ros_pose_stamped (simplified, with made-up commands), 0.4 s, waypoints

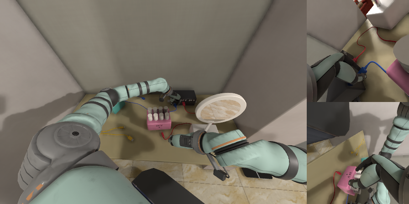R 300 86 974, 44 23 -87, -46 89 0, 18, tips 12 18 105, 13 60 105, 5 37 63. L 571 223 846, 4 2 -100, -57 82 -1, 5, tips 17 -27 105, 13 -52 106, 6 -38 53. Base. Head 35 42. Camera 118 49 1385, 53 43 -73, 57 -82 -6
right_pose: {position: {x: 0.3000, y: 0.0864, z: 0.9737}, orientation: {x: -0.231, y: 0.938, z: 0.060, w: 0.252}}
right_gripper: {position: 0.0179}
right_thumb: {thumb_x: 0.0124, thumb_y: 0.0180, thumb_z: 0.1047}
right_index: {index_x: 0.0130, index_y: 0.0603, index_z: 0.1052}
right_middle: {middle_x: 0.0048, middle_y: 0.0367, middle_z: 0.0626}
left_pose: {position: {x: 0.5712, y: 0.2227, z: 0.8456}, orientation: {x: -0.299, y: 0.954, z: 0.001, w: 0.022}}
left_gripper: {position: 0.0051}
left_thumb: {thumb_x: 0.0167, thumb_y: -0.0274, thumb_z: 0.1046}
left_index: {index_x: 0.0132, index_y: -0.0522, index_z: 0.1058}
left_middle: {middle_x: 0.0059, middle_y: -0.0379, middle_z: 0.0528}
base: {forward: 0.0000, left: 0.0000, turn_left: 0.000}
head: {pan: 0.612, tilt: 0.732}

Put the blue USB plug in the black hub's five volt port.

right_pose: {position: {x: 0.3008, y: 0.0869, z: 0.9734}, orientation: {x: -0.231, y: 0.938, z: 0.060, w: 0.252}}
right_thumb: {thumb_x: 0.0124, thumb_y: 0.0184, thumb_z: 0.1048}
right_index: {index_x: 0.0129, index_y: 0.0605, index_z: 0.1052}
right_middle: {middle_x: 0.0048, middle_y: 0.0367, middle_z: 0.0627}
left_pose: {position: {x: 0.5705, y: 0.2271, z: 0.8456}, orientation: {x: -0.334, y: 0.942, z: -0.002, w: 0.027}}
left_gripper: {position: 0.0000}
left_thumb: {thumb_x: 0.0164, thumb_y: -0.0446, thumb_z: 0.0984}
left_index: {index_x: 0.0162, index_y: -0.0342, index_z: 0.0988}
left_middle: {middle_x: 0.0058, middle_y: -0.0380, middle_z: 0.0528}
base: {forward: 0.0000, left: -0.0001, turn_left: 0.000}
head: {pan: 0.611, tilt: 0.733}
